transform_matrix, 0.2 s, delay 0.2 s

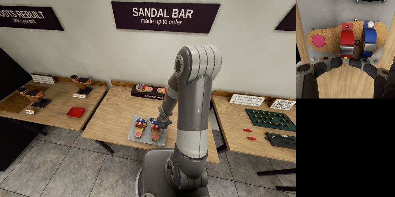R 373 37 886, 1 0 -100, 98 -19 1, 14, tips 0 -20 158, 30 123 159, 0 17 161, -30 122 160. Base. Camera 18 156 1702, 65 -1 -76, -1 -100 0
matrix: 0.193 0.981 0.005 0.373 0.981 -0.193 0.001 0.037 0.002 0.005 -1.000 0.886; gripper: 0.014; thumb: 0.000 -0.020 0.158; index: 0.030 0.123 0.159; middle: 0.000 0.017 0.161; ring: -0.030 0.122 0.160
base: 0.000 0.000 0.000

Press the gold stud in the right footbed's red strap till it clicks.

matrix: 0.192 0.981 0.005 0.373 0.981 -0.192 0.001 0.037 0.002 0.005 -1.000 0.886; gripper: 0.002; thumb: 0.000 -0.014 0.158; index: 0.030 0.124 0.157; middle: 0.000 0.010 0.160; ring: -0.030 0.125 0.157
